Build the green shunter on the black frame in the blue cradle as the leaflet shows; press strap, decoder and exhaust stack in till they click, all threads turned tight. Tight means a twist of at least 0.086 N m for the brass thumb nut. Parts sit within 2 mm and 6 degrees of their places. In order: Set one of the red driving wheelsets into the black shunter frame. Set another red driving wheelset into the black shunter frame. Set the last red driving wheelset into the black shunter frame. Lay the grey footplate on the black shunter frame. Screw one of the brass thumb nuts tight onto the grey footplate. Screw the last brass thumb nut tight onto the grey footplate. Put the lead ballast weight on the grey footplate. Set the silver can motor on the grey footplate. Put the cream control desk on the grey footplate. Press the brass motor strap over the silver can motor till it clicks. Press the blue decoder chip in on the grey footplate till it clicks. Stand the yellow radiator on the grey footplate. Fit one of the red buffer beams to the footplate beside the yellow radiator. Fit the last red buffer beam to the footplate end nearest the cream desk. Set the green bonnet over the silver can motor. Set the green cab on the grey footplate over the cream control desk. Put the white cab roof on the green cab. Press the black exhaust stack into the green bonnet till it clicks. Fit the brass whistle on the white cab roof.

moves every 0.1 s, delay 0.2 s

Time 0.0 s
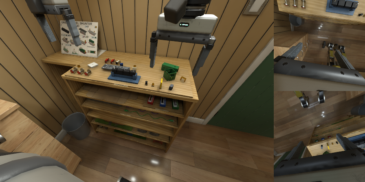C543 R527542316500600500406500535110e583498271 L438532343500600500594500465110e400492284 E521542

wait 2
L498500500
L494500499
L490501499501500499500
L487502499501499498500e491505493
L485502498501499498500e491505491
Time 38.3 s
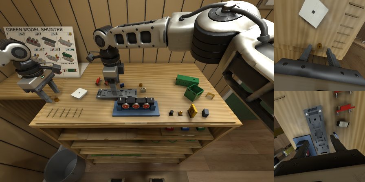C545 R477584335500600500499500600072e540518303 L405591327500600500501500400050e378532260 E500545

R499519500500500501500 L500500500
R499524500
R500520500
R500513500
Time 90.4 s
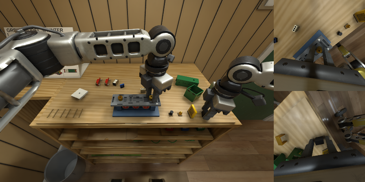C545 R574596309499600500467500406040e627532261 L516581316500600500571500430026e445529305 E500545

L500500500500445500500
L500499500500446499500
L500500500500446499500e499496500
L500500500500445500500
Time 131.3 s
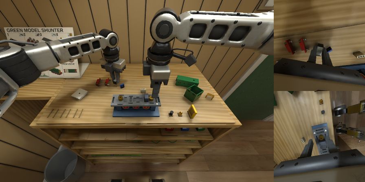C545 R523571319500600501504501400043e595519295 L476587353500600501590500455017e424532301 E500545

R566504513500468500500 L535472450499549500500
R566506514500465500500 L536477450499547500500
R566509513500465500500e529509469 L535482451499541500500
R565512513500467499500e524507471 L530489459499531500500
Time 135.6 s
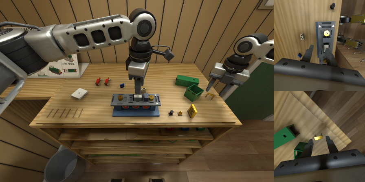C545 R591588334500600500583500444043e623531269 L505574325500600500459500409040e437529304 E500545

L507520525500549500500e514505501
L507520525501547499500
L506520523500541499500
L505518519500531500500
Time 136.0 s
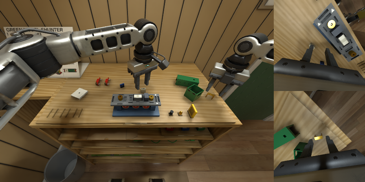C545 R591588334500600500583500444043e623531269 L508582337500600500409500458040e443532305 E500545

L503513512501517500500
L502507507501507500500
hold
hold
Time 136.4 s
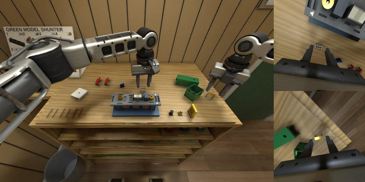C545 R591588334500600500583500444043e623531269 L509587343500600500401500487040e448535305 E500545

L500500500
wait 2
L501508499
L501515499
L501518499
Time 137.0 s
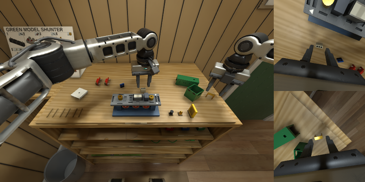C545 R591588334500600500583500444043e623531269 L510588343500600500401500487040e448535305 E500545

L500516500
L500510500
hold
hold
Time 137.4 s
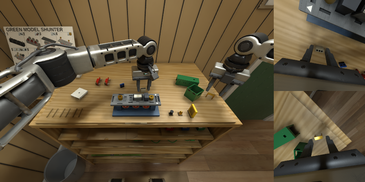C545 R591588334500600500583500444043e623531269 L510595343500600500401500487040e448539305 E500545

L500500500500500500481
hold
hold
hold
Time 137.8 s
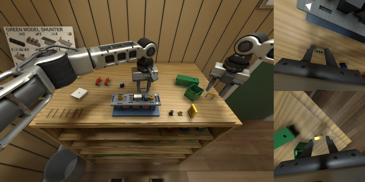C545 R591588334500600500583500444043e623531269 L510595343500600500401500487025e448539305 E500545

L500499499
L499494499500500500495
L497488497501498500500
L493480491500487500500
L487474484500473500500e478484500
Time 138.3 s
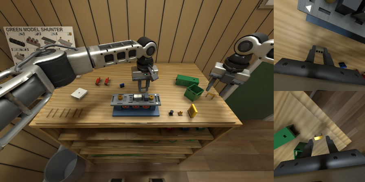C545 R591588334500600500583500444043e623531269 L509593342500600501401500486025e447538305 E500545

L484471478500461500500
L482471475499453500500
L481473474499450500500
L480476474499450500500
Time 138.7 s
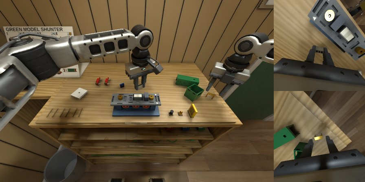C545 R591588334500600500583500444043e623531269 L503581333500600501423501437025e437531304 E500545

L479480472499452500500e474489494
L478485471499456500500
L481493475499468500500
L486501482499481500500
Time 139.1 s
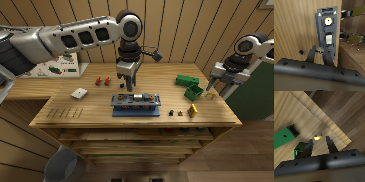C545 R591588334500600500583500444043e623531269 L494572321500600501483501401025e425528302 E500545

L493504489499491500500
L497503495
hold
hold
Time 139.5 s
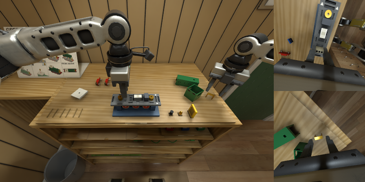C545 R591588334500600500583500444043e623531269 L490573316500600500501500400025e420528300 E500545

L500500500
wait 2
R499507501 L500505500500499500500
R499514502 L500510500
R499517502 L500513500
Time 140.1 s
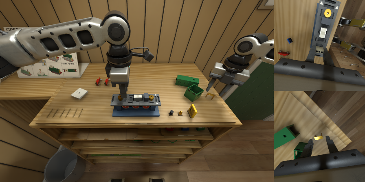C545 R591589334500600500583500444043e623531269 L490574315500600500501500400025e420529300 E500545

R499515501 L500512500
R500509500 L499509500
L499506500
L500503500
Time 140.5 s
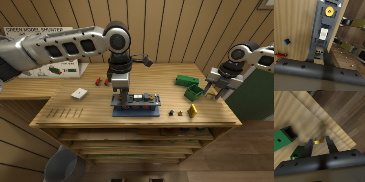C545 R591595334500600500583500444043e622533270 L490579315500600500501500400025e420532300 E500545

hold
hold
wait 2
R500500500500500501474 L500501500500500499510
hold
